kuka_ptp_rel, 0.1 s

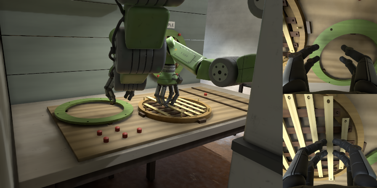R joints -1 -17 79 46 127 138 38, 501 -190 59, 0 0 -100, -1 100 0, 12, tips 18 -14 146, 18 14 146, -18 14 146, -18 -14 146. L joints -21 35 15 65 113 156 44, 587 4 91, 0 0 -100, 0 100 0, 57, tips 18 37 147, 18 -36 146, -18 -37 146, -18 37 146. Torso joints 674. Base. Camera -240 411 350, 82 -51 -25, -52 -85 3

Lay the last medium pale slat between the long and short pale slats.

R: PTP_REL {A1 0.01, A2 0.03, A3 -0.37, A4 0.15, A5 0.27, A6 -0.39, A7 0.27}
R: GRIP(0.2)
L: PTP_REL {A1 0.00, A2 -0.05, A3 0.06, A4 0.03, A5 -0.05, A6 0.06, A7 -0.05}
L: GRIP(57.6)
